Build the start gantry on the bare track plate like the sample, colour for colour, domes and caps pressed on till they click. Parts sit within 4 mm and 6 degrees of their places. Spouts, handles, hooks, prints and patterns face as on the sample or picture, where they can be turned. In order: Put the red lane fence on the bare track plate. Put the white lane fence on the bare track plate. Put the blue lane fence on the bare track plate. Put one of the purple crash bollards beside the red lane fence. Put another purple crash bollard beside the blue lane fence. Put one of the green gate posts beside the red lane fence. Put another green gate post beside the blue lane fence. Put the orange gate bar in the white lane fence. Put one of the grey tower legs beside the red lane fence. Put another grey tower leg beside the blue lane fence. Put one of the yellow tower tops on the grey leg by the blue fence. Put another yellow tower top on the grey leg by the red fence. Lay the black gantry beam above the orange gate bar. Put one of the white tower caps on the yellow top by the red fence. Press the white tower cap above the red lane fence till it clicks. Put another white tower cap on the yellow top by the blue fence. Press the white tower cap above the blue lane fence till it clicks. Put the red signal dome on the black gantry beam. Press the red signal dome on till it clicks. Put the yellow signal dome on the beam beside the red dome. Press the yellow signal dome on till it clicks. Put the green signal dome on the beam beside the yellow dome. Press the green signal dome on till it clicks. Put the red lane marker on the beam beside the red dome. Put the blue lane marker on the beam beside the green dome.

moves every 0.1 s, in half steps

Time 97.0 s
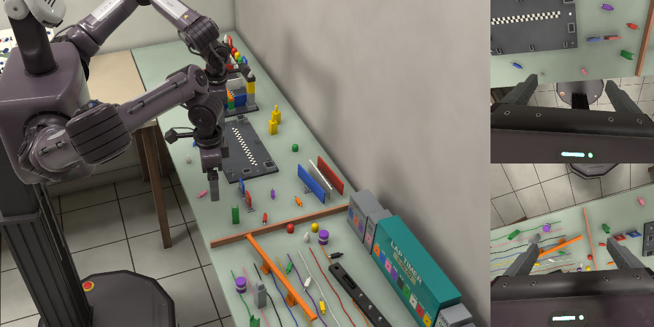C540 R473723494500600500484500599110e430638434 L473732577500600500515500401110e419646627

R498498501 L498498501
R498494501 L498494501
R498482499e503484503 L498482499e503486497
R496468499e503468503 L498468499e505470497
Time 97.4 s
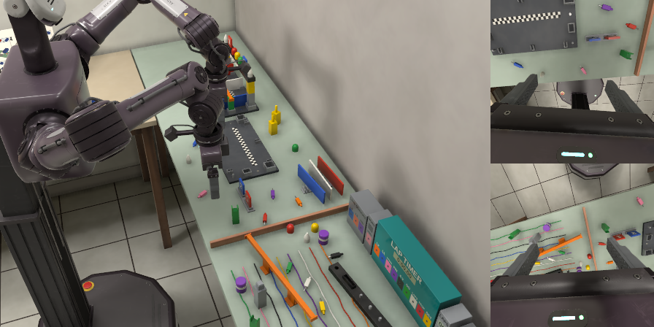C540 R473720494500600500484500599110e430636434 L473729577500600500515500401110e419645626

R496456501e503458505 L496456501e503460497
R496450501e501456504 L496450501e501458496
R498450501e503458505 L498452501e501458496
R498458499e505460505 L498458499e503462497
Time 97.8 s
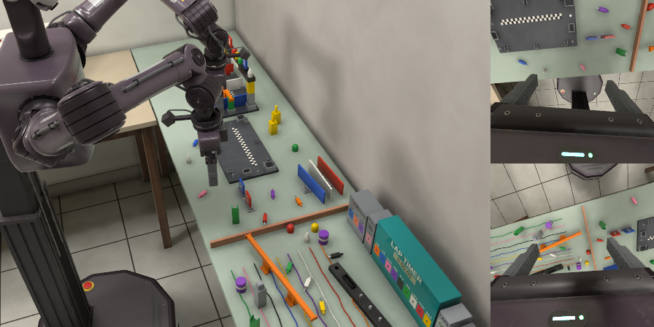C540 R473709494500600500484500599110e429627434 L473719578500600500515500401110e419635626

R498462499e505462505 L498462499e505464497
R498462501e505462504 L498462501e503464497
R498462501e505462504 L498462501e503462497
R498460499e505460504 L496460501e503462497
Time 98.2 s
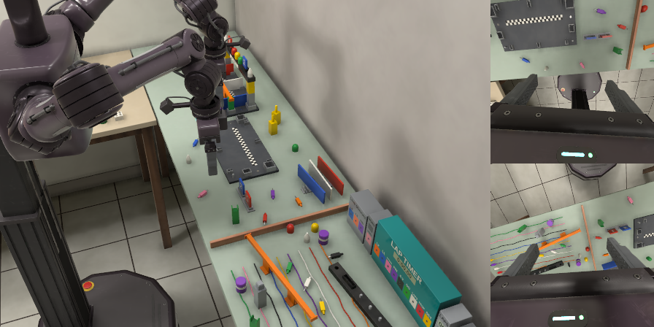C540 R473701494500600500484500599110e429618434 L473710578500600500515500401110e419627626

R496462499e505462504 L496464499e505464497
R496474501e507466504 L498474499e507470498
R498490501e507484504 L498488501e505484497
L498498501
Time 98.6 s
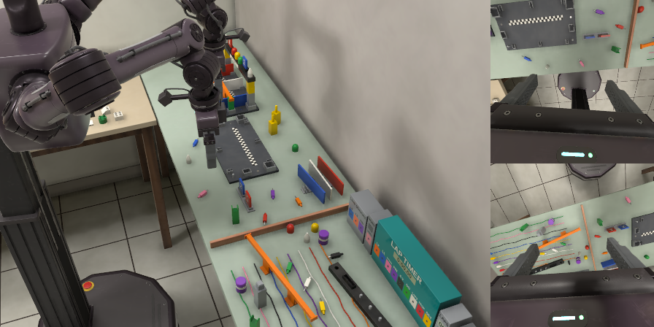C540 R473697494500600500484500599110e430611434 L473706578500600500515500401110e419620626

hold
hold
R496496501
B500500501
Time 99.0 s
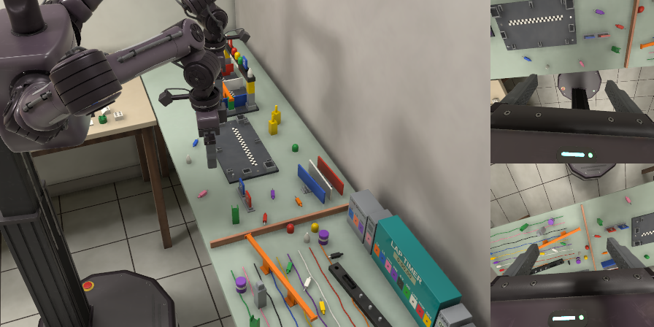C540 R473697494500600500484500599110e430612434 L473706577500600500515500401110e419620626

B504501507
B512504519
B520507533
B528510546
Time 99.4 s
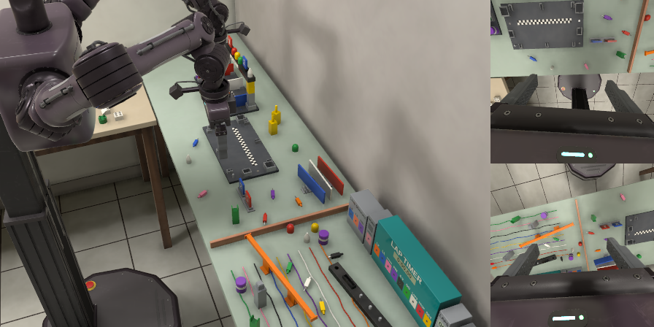C540 R480696505500600501477499597110e440612441 L474705588500600501523501403110e418620632

B534512556
B538514563
B540515569
B542516571
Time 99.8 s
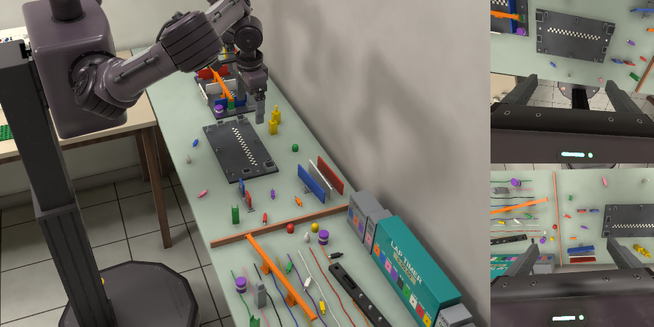C540 R499697541500600500458500591110e470612467 L476706621500600500542500409110e412620651

B542516570
B540516568
B536514562
B531511554
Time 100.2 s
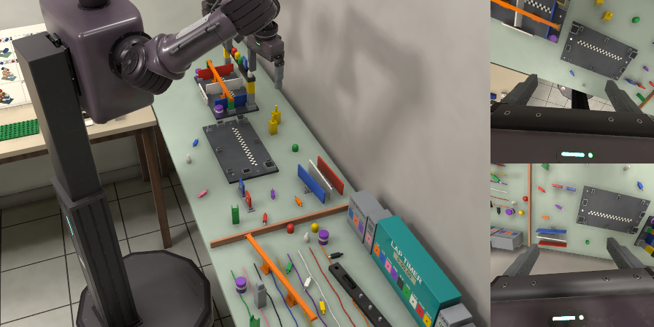C540 R509697579500600500440500580110e496612502 L470706653500600500559500420110e401620670

B525509543
B519507531
B511504518
hold
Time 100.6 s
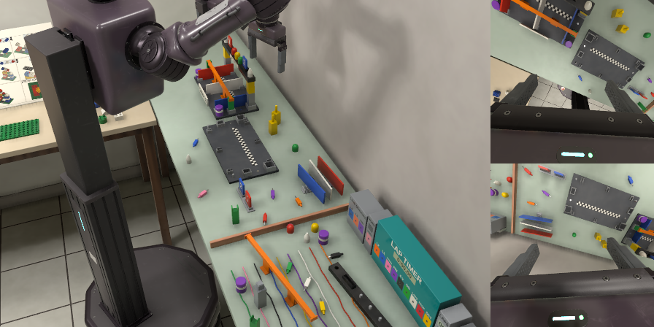C540 R510697596500600500434500575110e506612520 L466706666500600500566500425110e394620678

hold
hold
hold
hold
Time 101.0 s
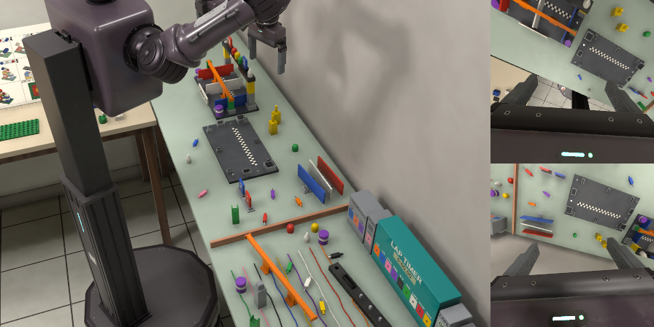C540 R510696593500600500434500575110e506612520 L466706664500600500566500425110e394620678

hold
hold
hold
hold
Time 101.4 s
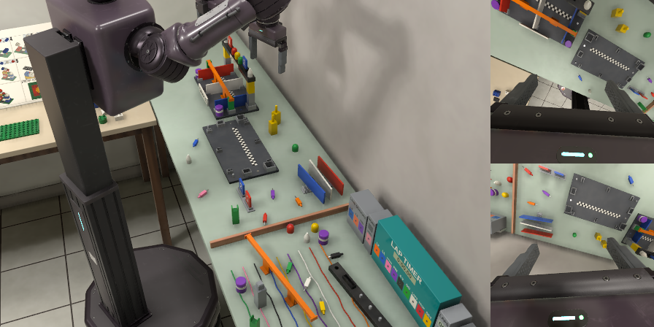C540 R510697594500600500434500575110e506612521 L466706665500600500566500425110e394620678

hold
hold
R502498499
R512498493501500498500
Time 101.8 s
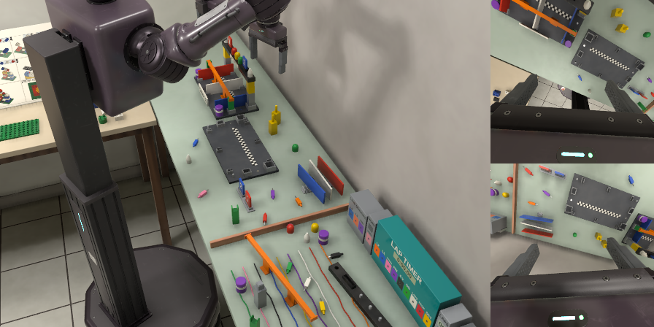C540 R511697594500600500434500575110e506612520 L466706665500600500566500425110e394620678

R521496485501500496500
R529492479502500494500e494496484
R538490473504502493500e492494477
R547490465504502493500e491498471
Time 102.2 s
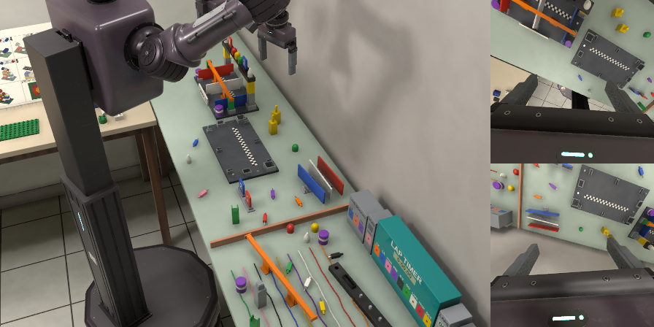C540 R519695589504600502435501576110e505611515 L466706665500600500566500425110e394620678

R553490459504500493500e491500466
R557490451505500491500e488502461 L498500499
R561490444505500491500e485504456
R561494436503500490500e486510455
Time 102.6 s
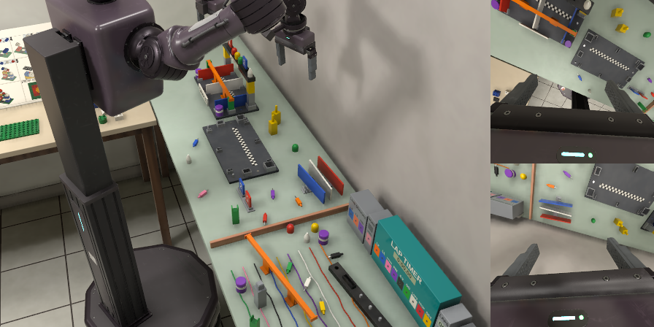C540 R533693578510599506435502576110e502612505 L466706665500600500566500425110e394620678

R559498429503500490500e486514453
R556502426504498493500e485520448
R550510423504496495500e483524448
R545518421504496495500e485530450
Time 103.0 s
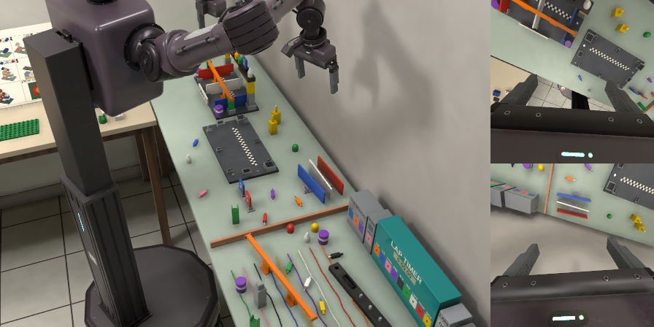C540 R546695561515598509433503574110e498617492 L466706665500600500566500425110e394620678

R537528425504496495500e486536453
R528538429504496499500e487542455
R520546435504494501500e490548460
R513556444504492501500e494552467
